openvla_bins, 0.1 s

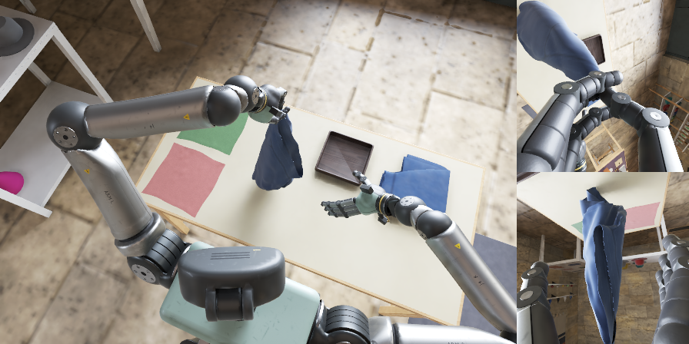R 263 60 1048, -52 -16 84, -65 72 -26, 126, tips 0 -75 145, 23 74 147, 0 74 147, -23 74 147. L 53 -172 914, 39 -5 92, 51 -82 -26, 0, tips 0 5 141, 23 12 141, 0 -8 150, -23 12 141. Base. Camera 1443, -3 -38 -93

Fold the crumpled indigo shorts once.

128 128 128 128 128 128 255 128 128 128 128 128 128 128 128 128 128 128 128 128 128 128 128 128 128 0 128 128 128 128 128 128 128 128 128 128 128 128 128 128 128
